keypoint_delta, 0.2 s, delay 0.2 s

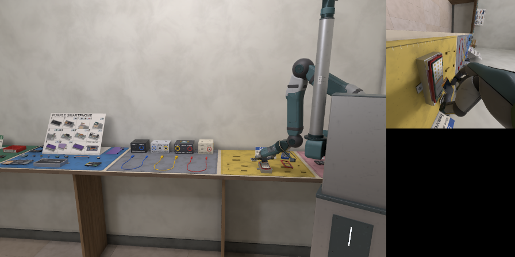R 404 502 1400, 1 67 74, -100 1 0, 16, tips 17 25 107, 17 68 108, 6 44 67. Base. Camera 1405, 0 22 98, 100 1 0

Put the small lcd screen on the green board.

R499515502498501500507502500t500502499i501496498m500500500 B500500500
